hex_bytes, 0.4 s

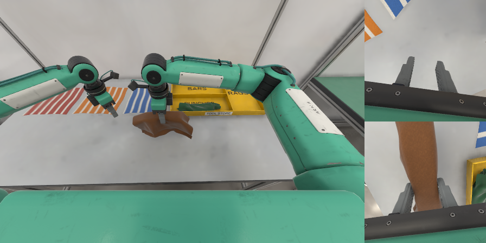R -80 397 338, 0 100 0, -1 0 100, 43. L -328 424 386, 1 100 1, 72 0 -69, 39. Base. Head 0 52. Camera 1355, 0 79 61, 100 0 0

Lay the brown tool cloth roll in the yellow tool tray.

800800800800800800B2D800800800800800800A4C8DD8227FF800800
